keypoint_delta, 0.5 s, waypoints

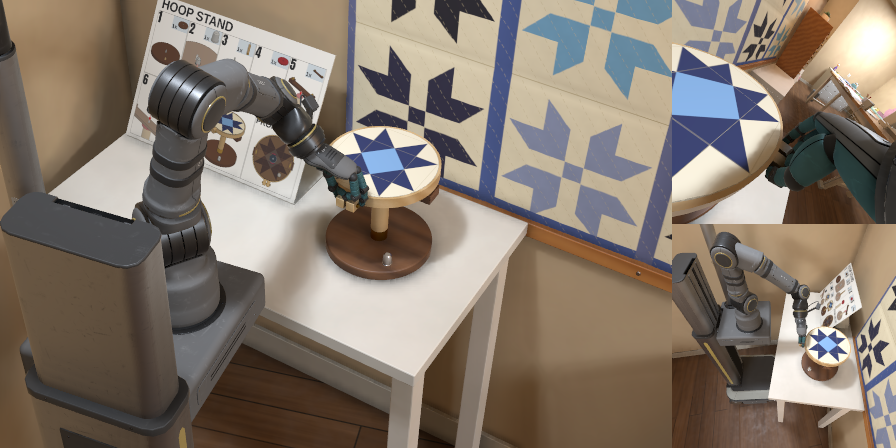R 36 1229 1464, 16 98 9, 83 -8 -56, 17, tips 11 21 104, 13 67 105, 5 33 85. Base. Camera 1425, 1 66 75, 100 -1 0

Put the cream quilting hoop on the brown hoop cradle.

R500501500490500508512498493t502490501i500503500m500501482
